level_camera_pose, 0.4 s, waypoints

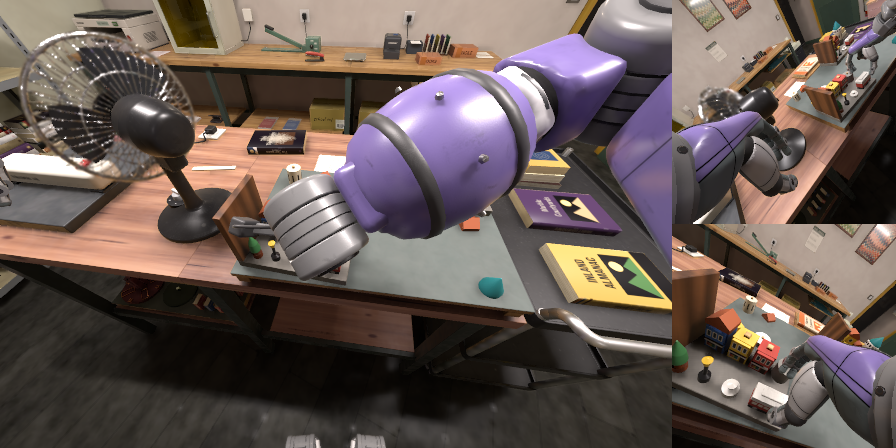R -12 335 239, -6 100 5, 28 -4 96, 53, tips 15 12 124, 24 81 125, 6 81 126, -10 40 65. L -431 182 189, 0 100 0, -49 0 -87, 29, tips 15 -24 124, 24 -68 125, 6 -70 125, -10 -40 66. Base. Head 0 49. Camera 465, 0 75 66, 100 0 0
R497584310494600505528496596053t500500500i500500500m500500500r500500500 L392546297500600500451500413029t500500500i500500500m500500500r500500500 B500500500 E500500

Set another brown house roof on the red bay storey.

R527585321499600505567497574054i500499500 Lm500499500
